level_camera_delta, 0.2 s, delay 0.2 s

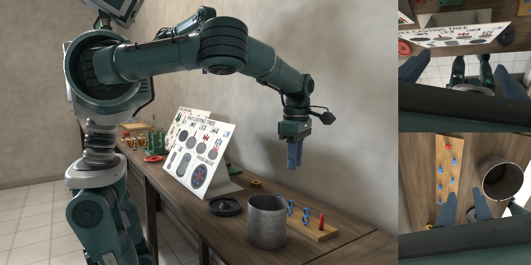R 256 224 690, 0 100 0, -64 0 -76, 28. L 36 -47 1084, 0 100 0, 18 0 -98, 110. Base. Camera 425, 0 19 98, 100 2 0

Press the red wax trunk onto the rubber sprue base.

R558575480501534500500 L500500500 B500500500
